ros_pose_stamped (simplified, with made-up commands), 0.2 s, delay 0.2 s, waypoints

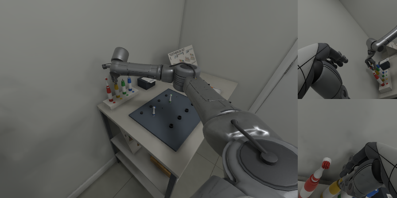R 854 -235 168, 10 4 -99, 99 -9 9, 4, tips 17 39 134, 26 59 135, 7 58 135, -11 47 60. L 560 226 370, 42 -51 -75, -44 61 -66, 104, tips 9 10 133, 25 -112 135, 6 -113 135, -11 -113 131. Base. Head -32 37. Camera 128 -46 558, 67 -42 -60, -53 -85 0
right_pose: {position: {x: 0.8538, y: -0.2352, z: 0.1677}, orientation: {x: 0.735, y: 0.676, z: 0.049, w: 0.019}}
right_gripper: {position: 0.0036}
right_thumb: {thumb_x: 0.0167, thumb_y: 0.0387, thumb_z: 0.1335}
right_index: {index_x: 0.0262, index_y: 0.0594, index_z: 0.1346}
right_middle: {middle_x: 0.0072, middle_y: 0.0578, middle_z: 0.1354}
right_ring: {ring_x: -0.0108, ring_y: 0.0468, ring_z: 0.0602}
left_pose: {position: {x: 0.5602, y: 0.2261, z: 0.3696}, orientation: {x: -0.293, y: 0.889, z: -0.329, w: 0.127}}
left_gripper: {position: 0.1037}
left_thumb: {thumb_x: 0.0088, thumb_y: 0.0100, thumb_z: 0.1331}
left_index: {index_x: 0.0249, index_y: -0.1124, index_z: 0.1349}
left_middle: {middle_x: 0.0065, middle_y: -0.1126, middle_z: 0.1353}
left_ring: {ring_x: -0.0114, ring_y: -0.1132, ring_z: 0.1313}
base: {forward: 0.0000, left: 0.0000, turn_left: 0.000}
head: {pan: -0.560, tilt: 0.647}

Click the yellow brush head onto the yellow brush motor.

right_pose: {position: {x: 0.8545, y: -0.2359, z: 0.1517}, orientation: {x: 0.738, y: 0.673, z: 0.050, w: 0.013}}
right_gripper: {position: 0.0000}
right_thumb: {thumb_x: 0.0136, thumb_y: 0.0592, thumb_z: 0.1261}
right_index: {index_x: 0.0239, index_y: 0.0507, index_z: 0.1311}
right_middle: {middle_x: 0.0061, middle_y: 0.0473, middle_z: 0.1297}
right_ring: {ring_x: -0.0108, ring_y: 0.0469, ring_z: 0.0603}
left_pose: {position: {x: 0.5610, y: 0.2259, z: 0.3693}, orientation: {x: -0.293, y: 0.889, z: -0.328, w: 0.127}}
left_thumb: {thumb_x: 0.0088, thumb_y: 0.0099, thumb_z: 0.1331}
left_index: {index_x: 0.0249, index_y: -0.1125, index_z: 0.1348}
base: {forward: -0.0001, left: -0.0001, turn_left: 0.001}
head: {pan: -0.547, tilt: 0.645}
